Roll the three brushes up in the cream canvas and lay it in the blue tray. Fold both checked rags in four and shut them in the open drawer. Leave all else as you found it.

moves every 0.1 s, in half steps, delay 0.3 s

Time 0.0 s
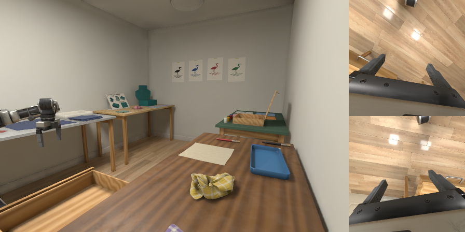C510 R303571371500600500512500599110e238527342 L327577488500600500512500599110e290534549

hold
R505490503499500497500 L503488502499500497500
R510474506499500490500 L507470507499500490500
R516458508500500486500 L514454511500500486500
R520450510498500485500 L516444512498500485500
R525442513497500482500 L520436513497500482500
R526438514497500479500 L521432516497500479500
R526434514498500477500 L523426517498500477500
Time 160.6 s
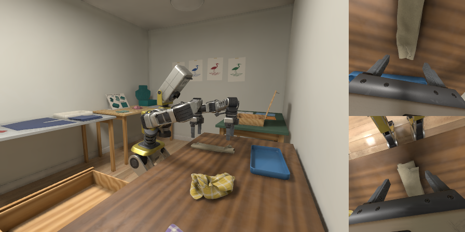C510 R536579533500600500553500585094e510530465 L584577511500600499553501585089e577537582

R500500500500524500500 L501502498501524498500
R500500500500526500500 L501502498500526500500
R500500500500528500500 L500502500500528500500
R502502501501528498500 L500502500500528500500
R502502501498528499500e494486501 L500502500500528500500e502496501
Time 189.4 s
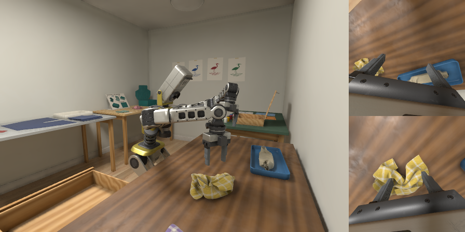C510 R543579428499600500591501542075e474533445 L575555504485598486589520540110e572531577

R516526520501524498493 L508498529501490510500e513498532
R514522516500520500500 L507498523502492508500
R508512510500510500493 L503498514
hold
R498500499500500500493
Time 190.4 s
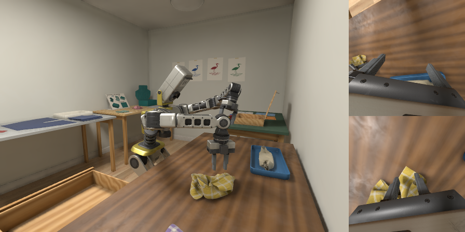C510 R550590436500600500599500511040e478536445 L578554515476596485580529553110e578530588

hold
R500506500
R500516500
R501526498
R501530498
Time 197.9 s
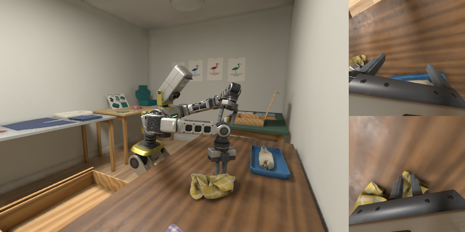C510 R551598435501600500598499518020e479540445 L578554515476596485580529552110e578530588

hold
R498508499500502500497
hold
R498508499499500502497
R498506499
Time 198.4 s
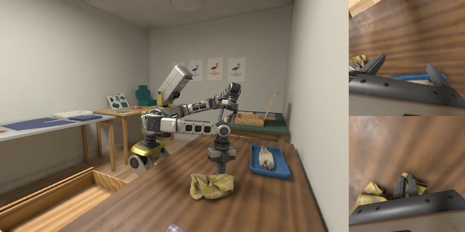C510 R551598435501600500598499518004e479540445 L578554515476596485580529552110e578530588

hold
R500508500502500501500
hold
R498508499500500500504
hold
hold
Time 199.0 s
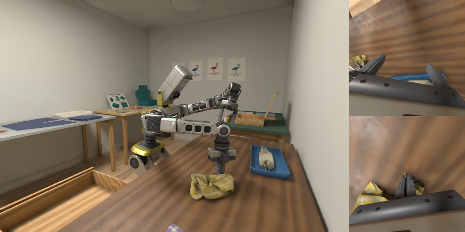C510 R551598435500600500598500518003e479540445 L578554515476596485580529552110e578530588

hold
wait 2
R497494498502502501500 L502500501499492502500
R495482497504504500500 L502498504499484502500
R496470495507504497500 L502496508499482502500
R495464497507504497500 L501496510499480502500
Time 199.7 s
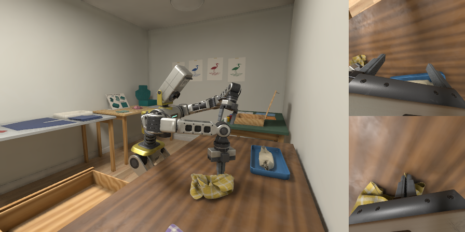C510 R550598435501600500598499518003e479540445 L578554515476596484580529553110e578530588

R497462498507504497500 L501498510498478503500
R497460501507504497500 L502496511498478503500
R494458501508504498500 L502496511501476503500
R494456501509504496500 L502496511501474503500
R496454502508504495500 L502496511498474503500
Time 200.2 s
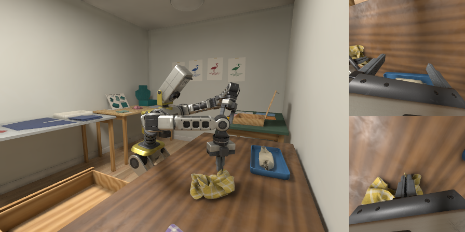C510 R549590434503600506599496514003e477538445 L578553518477595478567531567110e580531594

R496454502508504498500 L501496513498474503500
R495452504508506498500 L503498514499472502500
R494450506509506496500 L503498514500472504500
R496446507512506496500 L500496514499472509500
R496444510515508495500 L500496514497472512500e504500527
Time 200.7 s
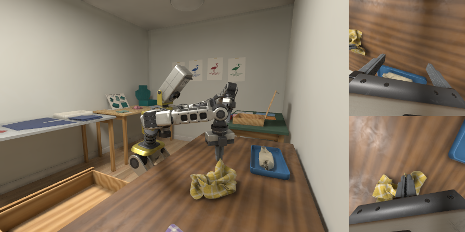C510 R548577434506599514599492510003e476535445 L579552521481594472548534581110e582532600

R496444514517510496500 L500498514496474517500e504502531
R495442518518510495500 L502496515495474518500
R498440522519510496500 L502498515495474518500
R498438525519510496500 L499496516497474519500
R498438529519510496500e498478506 L499496516497474519500
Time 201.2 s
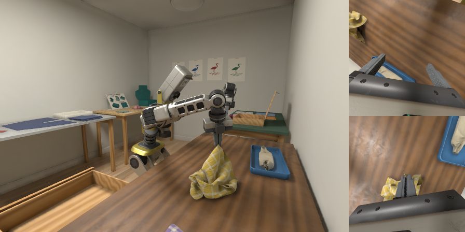C510 R547561437512596526599487500003e475531446 L579551525479591465520539590110e583532608

R498438532519512496500 L499496516496474521500
R501438536519512496500 L502496515494474520500
R501438539521510497500 L502498515495474518500
R501440539521510497500 L500498514497472519500
R501440539519510496500 L500496514496472521500
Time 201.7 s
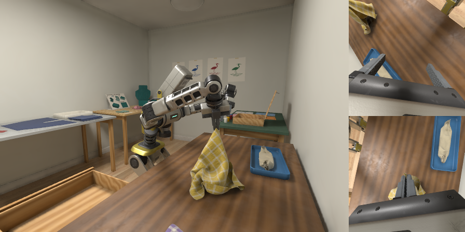C510 R546544445520589542598484487003e475527447 L579550529472585455489543590110e584535616

R501442539519510496500 L500496514496474521500
R503444540519510496500 L501498513496476521500
R503448540518510497500 L500498512495478523500
R504450543514508500500 L497498512496482526500
R506452546513508501500 L497496512496484526500
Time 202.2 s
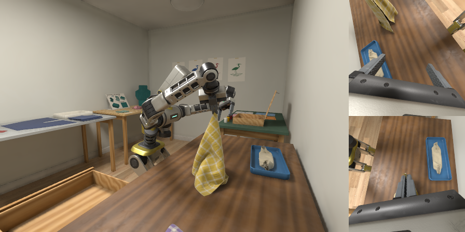C510 R547527456528579555595484475003e475523448 L580549533470578445458541581110e584539626

R507452549515508502500e501480510 L496496510496484526500
R508454550516506501500 L496496510496484526500
R510456551514506500500 L496498510494486525500
R512460552513506501500 L499498509494486525500
R511460554512506500500 L497498508496486526500
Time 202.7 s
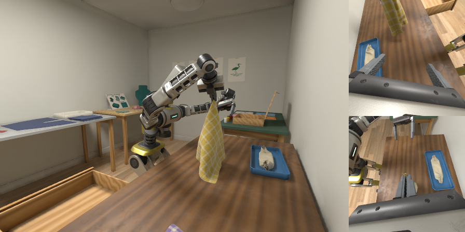C510 R548514469532570564593489465003e475519450 L579548536462567436436531570110e583543633

R511462554512506500500 L497496508495486523500
R512464555512506500500 L497496508496488521500
R513468554511506502500 L498498506496488521500
R513470551511506502500 L498498506497488519500
R512470548512504500500 L498498506495490518500e489504524
